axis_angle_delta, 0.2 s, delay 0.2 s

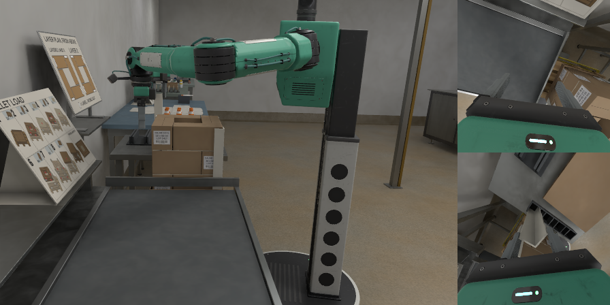R 735 -285 1056, 0 1 -100, -52 -85 0, 56. L 588 340 1037, 1 0 -100, 36 -93 0, 99. Base. Camera 134 1509 1267, 13 -96 -26, -99 -14 4

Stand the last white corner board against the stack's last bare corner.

right position: 0.0 0.0 5.3; gripper: 5.0
left position: 0.0 0.0 0.0; rotation: -0.54 -0.84 0.00 0.1
base: 0.0 0.0 0.0
